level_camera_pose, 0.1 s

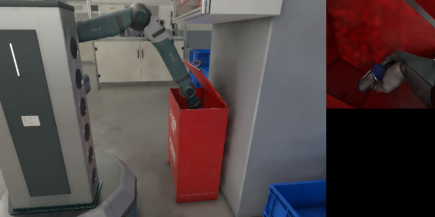R 184 457 900, -18 98 12, 98 18 2, 48, tips 15 15 124, 22 79 125, 4 78 125. Camera 838, 0 36 93, 100 0 0
R546614475482598512598518502048t500500500i500500500m500500500

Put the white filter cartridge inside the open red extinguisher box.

R545625477473596506596527507034t502526494i499480496m500494499
